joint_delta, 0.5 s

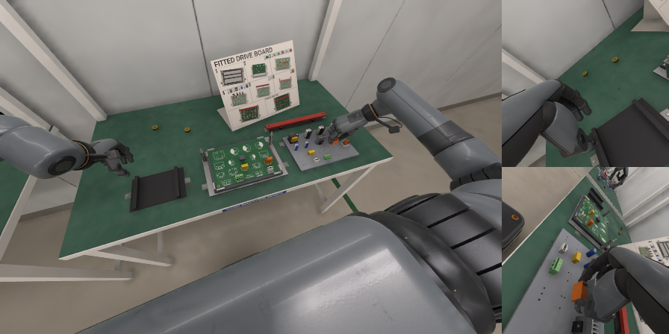R joints -8 72 10 85 111 -79 -92, 444 -534 58, 18 -2 -98, 26 96 3, 11, tips 15 28 123, 25 65 125, 6 44 65, -13 42 57. L joints 67 91 -71 117 -113 51 -129, 527 229 150, 0 0 -100, -100 6 0, 35, tips 17 -21 124, 26 -72 125, 6 -72 125, -13 -40 66. Torso joints 648. Base. Head -21 56. Camera 116 -27 578, 52 -20 -83, -36 -93 0

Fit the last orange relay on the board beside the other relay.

R432519506725474619673489t506521494i498477491m500501499r500501499 L501501500500501500499500t500499500i500501500m500501500r500500500 T499 B500500500 E500500
